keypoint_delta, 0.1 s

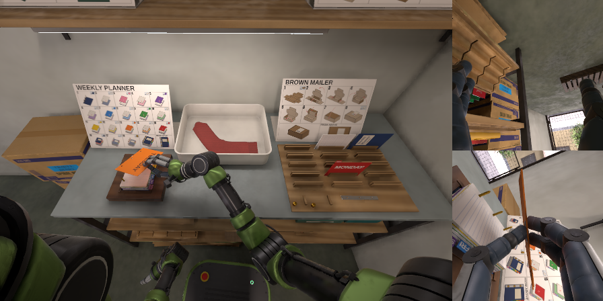R -290 579 375, -97 -2 24, 8 -96 25, 0, tips 0 -7 144, 12 5 146, -12 5 146. L -350 1062 88, -48 87 14, -52 -16 -84, 126, tips 0 75 145, 12 -74 147, -12 -74 147. Base. Head 6 53. Camera 1522, 0 80 61, 100 0 0

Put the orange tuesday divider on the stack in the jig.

R479508538496513449492512444t500521488i500483492m500482490 L500500500 B500500500 E500500
